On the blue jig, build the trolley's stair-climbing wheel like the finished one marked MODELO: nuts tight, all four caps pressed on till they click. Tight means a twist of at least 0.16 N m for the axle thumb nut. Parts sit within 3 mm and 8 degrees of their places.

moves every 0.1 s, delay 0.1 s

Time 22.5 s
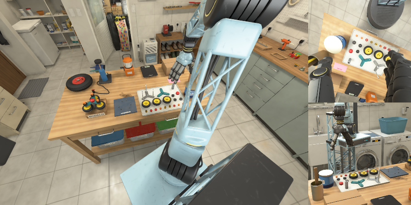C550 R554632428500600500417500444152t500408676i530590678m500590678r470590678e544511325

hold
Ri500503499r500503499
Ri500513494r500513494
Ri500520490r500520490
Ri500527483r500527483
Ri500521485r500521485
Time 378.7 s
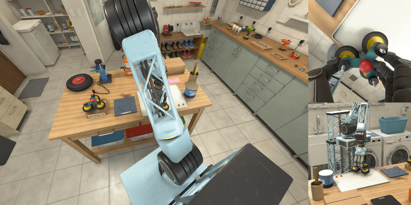C550 R508687403496600492556509582080t500437675i530558678m500540679r470556678e487525342

R497491498503500498500
R497487498504500497500
R497487497504500497500
R497489496504500497500
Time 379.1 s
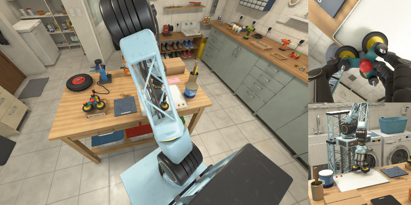C550 R507683402499600497557503582079t500437675i530558678m500540679r470556678e486522336

R497490498504500497500
R497491498503499498500
R498494498502500499500
R500497500
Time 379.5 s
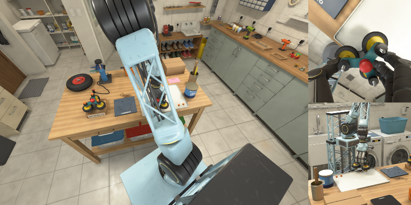C550 R506680401502600502556498583079t500437675i530558678m500540679r470556678e485519331

hold
hold
hold
hold
hold
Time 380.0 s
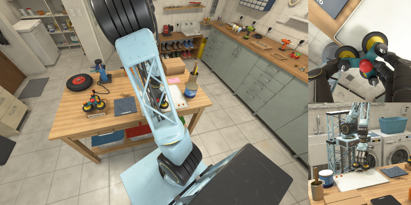C550 R506680401502600502557498582079t500437675i530558678m500540679r470556678e485520331

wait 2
R489497501501501499500
R478496503501503499500
R470496504500504500500
R468496504500504500500
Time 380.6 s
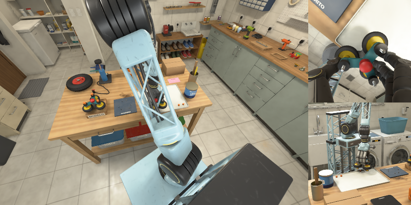C550 R500680402503600502559497581079t500437675i530558678m500540679r470556678e481521330

R468496505501504499500
R467497504501504499500e478508492
R467497505501503500500e479508494
R468497505501503500500e482507494
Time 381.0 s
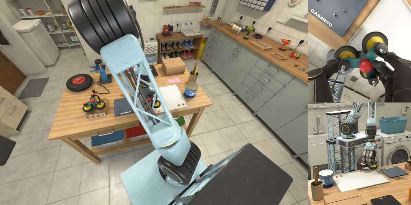C550 R486679404504600502564496577079t500437675i530558678m500540679r470556678e471524327

R468497505501503500500e484507494
R468497504501502500500e484509494
R468498504501502500500
R469498504501502500500
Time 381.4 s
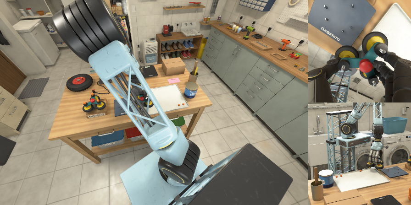C550 R472679407504600502567496574079t500437675i530558678m500540679r470556678e464527324

R470498504500502500500
R470499505
R470499505501501500500
R470499504
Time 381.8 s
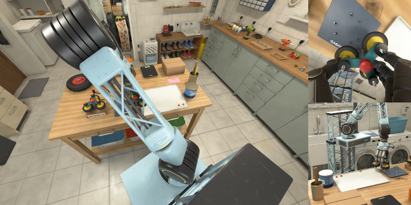C550 R458680409504600502569496573079t500437675i530558678m500539679r470556678e457531323

R470499504
R472500504
R471500505
R472499504
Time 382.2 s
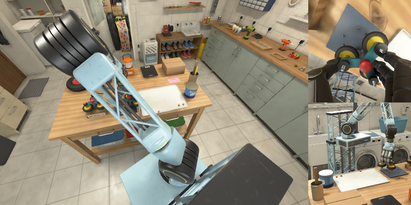C550 R445681411504600502569495572079t500437675i530558678m500539679r470556678e451536322

R475499503
R479499503
R488499501
hold
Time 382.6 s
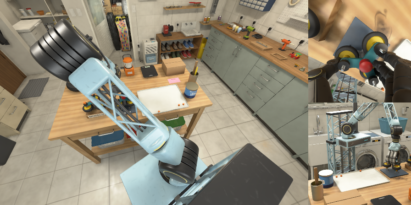C550 R435681412504600502569495572079t500437675i530558678m500539679r470556678e447539322

hold
hold
R500497500
hold
hold
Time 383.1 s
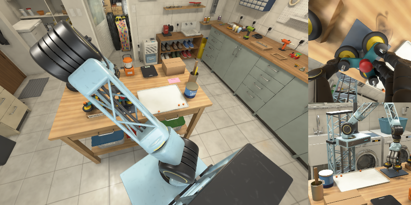C550 R435681412504600503569496572079t500437675i530558678m500539679r470556678e447539322

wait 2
R500501500500501500500
R501504501
R501505501
R501504500
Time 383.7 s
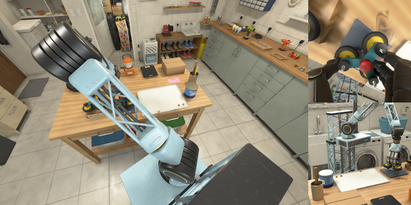C550 R435684412503600502570496572079t500437675i530558678m500539679r470556678e447540323

R500503499
R500504500
R500504500
R501503500
